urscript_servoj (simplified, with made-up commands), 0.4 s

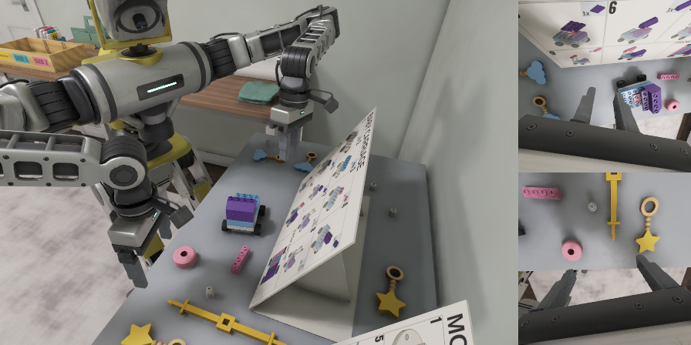R joints 123 53 -124 124 -78 74 29, 358 -210 112, 0 0 -100, 57 -82 0, 98. L joints 115 53 -105 124 -75 79 -104, 362 163 161, 6 -12 -99, 11 -99 12, 30. Torso joints 309. Base. Camera 744 -332 574, -55 57 -61, 72 70 0
right: servoj([2.1451, 0.9255, -2.1729, 2.1688, -1.3561, 1.2860, 0.4987])
right: rq_move(29)
left: servoj([2.0115, 0.9278, -1.8295, 2.1726, -1.3142, 1.3782, -1.8202])
left: rq_move(185)
set_torso([0.309])
set_base([0.000, 0.000, 0.0000])

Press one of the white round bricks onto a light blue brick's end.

left: servoj([2.0358, 1.1166, -1.8322, 2.1713, -1.3039, 1.4212, -1.6941])
set_base([0.000, 0.000, 0.0001])
